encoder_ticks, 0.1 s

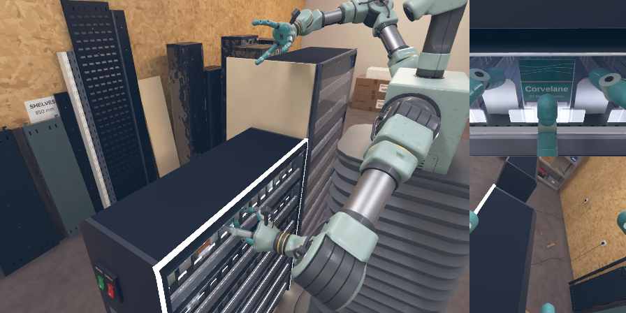R joints 145 36 -140 97 17 44 164, 525 -50 527, 23 93 -29, 97 -21 12, 142, tips 0 -82 147, 71 41 147, -71 41 147. L joints 20 69 -87 121 -45 -83 -92, 416 336 46, 100 -4 -9, 1 -87 50, 63, tips 0 54 147, 47 -28 147, 8 4 130. Torso joints 406. Camera 57 902 616, 48 -76 -45, -85 -53 0
3703,2462,456,3156,2240,2549,3914,142,0,-82,147,71,41,147,-71,41,147,2278,2828,1062,3420,1535,1101,1003,63,0,54,147,47,-28,147,8,4,130,406

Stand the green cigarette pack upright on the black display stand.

3704,2463,456,3157,2240,2550,3914,142,0,-82,147,71,41,147,-71,41,147,2303,2820,1066,3405,1549,1128,991,62,0,54,147,48,-28,147,8,4,130,406
